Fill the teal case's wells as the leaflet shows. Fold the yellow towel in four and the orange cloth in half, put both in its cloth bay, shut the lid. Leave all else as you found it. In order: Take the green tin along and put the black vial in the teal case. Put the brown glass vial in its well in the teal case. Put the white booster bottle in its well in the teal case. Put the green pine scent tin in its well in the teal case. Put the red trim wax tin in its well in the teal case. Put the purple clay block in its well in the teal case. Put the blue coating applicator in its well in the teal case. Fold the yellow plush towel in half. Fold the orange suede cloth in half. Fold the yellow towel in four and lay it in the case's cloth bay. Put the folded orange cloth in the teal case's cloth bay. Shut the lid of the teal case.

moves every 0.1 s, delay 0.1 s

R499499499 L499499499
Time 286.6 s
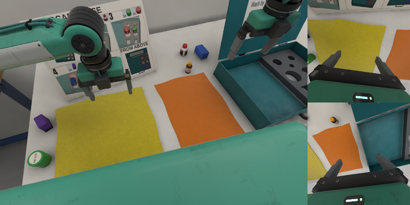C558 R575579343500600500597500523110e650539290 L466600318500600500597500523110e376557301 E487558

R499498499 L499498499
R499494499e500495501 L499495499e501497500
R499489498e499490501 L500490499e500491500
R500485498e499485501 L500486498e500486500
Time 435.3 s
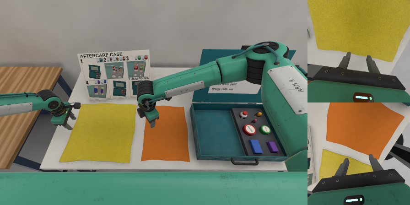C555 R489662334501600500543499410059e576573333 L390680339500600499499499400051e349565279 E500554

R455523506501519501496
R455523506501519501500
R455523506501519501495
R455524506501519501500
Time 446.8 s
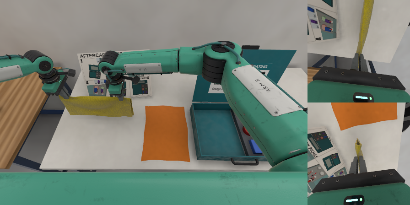C555 R461644356499600500497500400005e550570333 L394646359500600501496501400004e351555283 E500554

hold
L502499498
hold
hold
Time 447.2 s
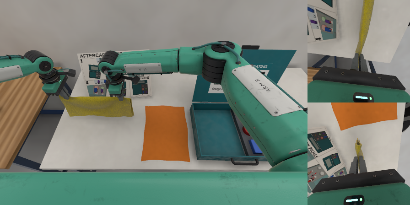C555 R461644356499600500497500400005e550570333 L394646359500600501496501400004e351555283 E500554

hold
hold
hold
hold
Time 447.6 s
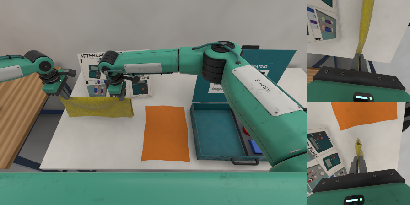C555 R461644356499600500497500400005e550570333 L394646359500600501496501400004e351555283 E500554

hold
R500512487 L500511487
R500524474 L500523474
R500525465 L499525465
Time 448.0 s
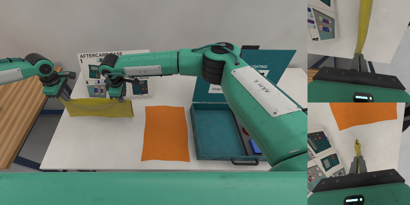C555 R460650351499600500497500400005e550573332 L393651353500600500496500400004e349557279 E500554

R499519462 L499519463
R499517461 L500516462e491503480
R500517461 L500517461e493503482
R500520464 L500519464
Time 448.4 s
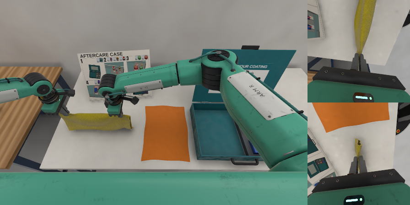C555 R460658335500600500497500400005e550578332 L393659338500600501496501400004e345559271 E500554

R500523465 L500523465
R500526466 L500526467
R500527468 L499527468
R500528469 L500528469
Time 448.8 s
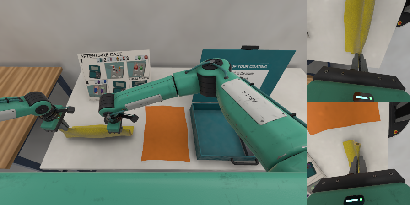C555 R459669321500600500496500400005e547585330 L392671324500600501496500400004e343562264 E500554

R500528470 L500528470
R500528470 L500527471
R500526472 L499525472
R500525473 L500525473
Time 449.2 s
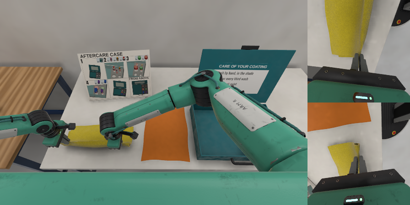C555 R459682309500600500496500400005e544593326 L392683311500600500496500400004e343566262 E500554

R501524475 L500524475
R500525474 L500525475
R500523477 L500522477
R501514485 L500513485
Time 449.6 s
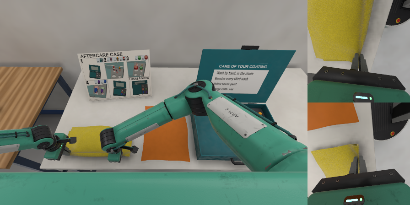C555 R459693299500600500496500400005e541601322 L392694301500600501496501400004e343569262 E500554

R501503494 L501503494
hold
hold
R501499499500499500522 L500500499500500500522
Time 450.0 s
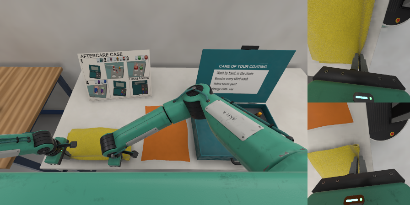C555 R459694297500600500496500400005e540602322 L392695300500600501496501400004e343570261 E500554

hold
R501499499500500500500
hold
R501497499 L502496499
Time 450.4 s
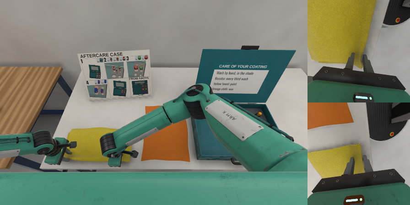C555 R459694297500600500497500400027e541602322 L391695300500600501496501400026e343570261 E500554

R501485494 L501483494
R501470489 L501468489
R503460490 L505459490
R509459496 L513458497500500501503
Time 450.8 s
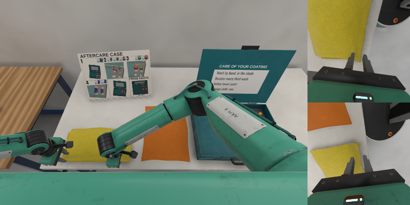C555 R459683294500600500497500400027e542597324 L392684297500600501496501400026e341565252 E500554

R524472510 L529472508
R539489521499500500503 L544489517
R546499526e543486511 L551499522
R548502526 L552501522
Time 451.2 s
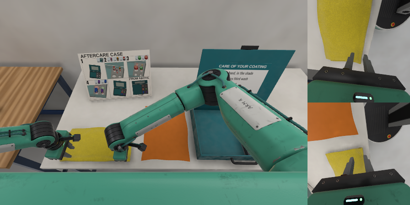C555 R473676302499600500497500400030e556590330 L408677303499600500496500400029e343568264 E500554

R547502524 L551502520500499500500e523516555
R547502522500499499503 L551501519500499500503e527514555
R546502523 L550501519
R547502524 L550501520500500499503
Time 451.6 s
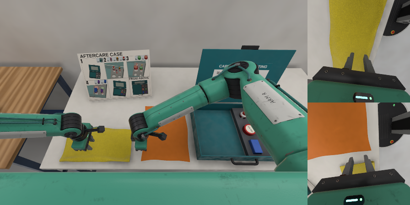C555 R492677312500600500498500400033e575585331 L429678312499600500497500400032e354575286 E500554

R548502525 L552502521
R547502524500500500503 L551501520500499500500
R547503524 L552501520e541514540
R547502524500499500500 L551501520500500500503e543513537
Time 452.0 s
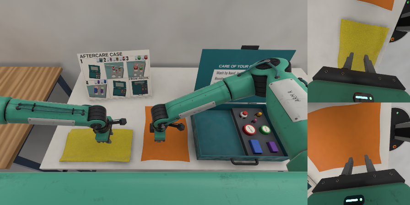C555 R512678323500600500498500400036e594580327 L451679321499600500498500400033e370582304 E500554

R546502524 L550501520e543511533
R546502524500500500503 L550501520e545511530
R547502525501500499500 L551501520e546511527
R543502522 L550502520501499500504e546511523
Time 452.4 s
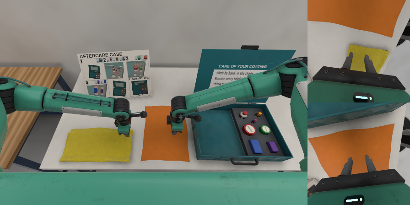C555 R531679334500600500499500400039e609575322 L472680330499600499498499400036e389586317 E500554

R527501513 L550501520e547510520
R509499504500500500500 L546501519e544507517
R500499500 L529501511500500499500
L509500503
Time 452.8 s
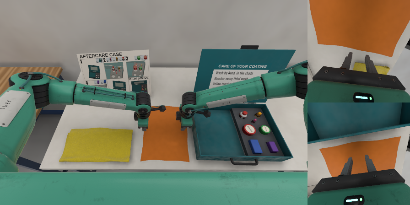C555 R538680337500600500499500400039e613573319 L490681338499600500499500400040e405590324 E500554

L499499499
hold
hold
hold
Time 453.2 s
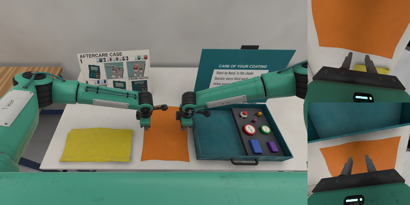C555 R538680337500600500499500400039e614573320 L491681338500600500499500400040e406590324 E500554

L499500500
L497500500
hold
hold
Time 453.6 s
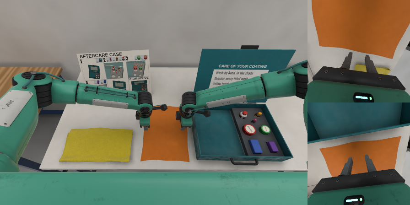C555 R538680337500600500499500400039e613573320 L490681338500600500499500400040e405590323 E500554

hold
hold
R501505498 L502504499
R503515498500501500500 L504513500500501500500
R505523497 L505522501
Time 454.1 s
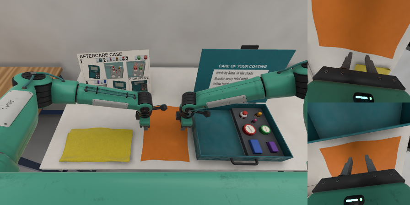C555 R539682337500600500499500400039e613575319 L491683338500600500498500400040e407591323 E500554

R505528497500501500500 L506528502500501500500
R504527497500501500500 L505527500
R502523497 L502522499501501500500
R500515498 L500515499
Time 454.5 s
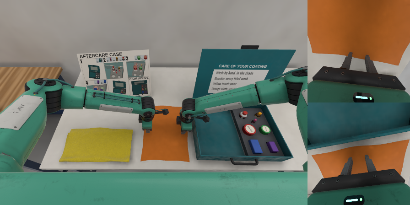C555 R540693336500600499497499400039e611582318 L493694339500600499497499400040e411598322 E500554

R499507499 L499507499
R500503499 L499503499
R500501500 L499502499
R500501499 L500502499
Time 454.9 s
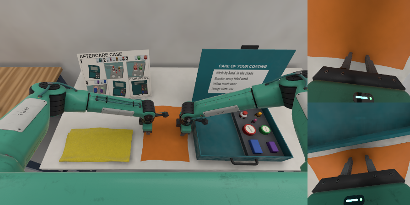C555 R541697336500600500497500400039e611584318 L493698339500600500496500400040e412600321 E500554

R499502499 L500501500
R499502499 L500502499
L500502499
R500502499500500500490 L499502499500500500490
